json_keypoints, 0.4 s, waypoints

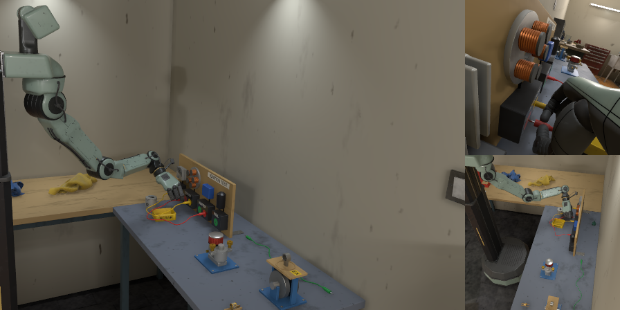R 716 132 54, 37 -17 -91, -5 -99 16, 0, tips 21 43 129, 25 67 131, 8 54 76, -13 52 67. Base. Camera -209 -1762 830, 52 82 -24, 85 -52 7
{"arm": {"points": [671.3, 151.9, 163.3, 716.0, 141.7, 52.0, 715.0, 122.0, 55.2], "thumb": [21.5, 42.9, 128.6], "index": [24.6, 67.1, 131.1], "middle": [8.4, 53.8, 75.9], "ring": [-13.4, 51.6, 67.4]}, "base": [0.0, 0.0, 0.000]}

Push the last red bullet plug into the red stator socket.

{"arm": {"points": [663.4, 152.2, 163.2, 708.4, 142.2, 51.9, 707.4, 122.5, 55.1], "thumb": [24.5, 55.2, 123.2], "index": [27.7, 53.0, 122.7], "middle": [8.3, 54.3, 75.4], "ring": [-13.4, 51.7, 67.7]}, "base": [0.1, 0.0, 0.000]}
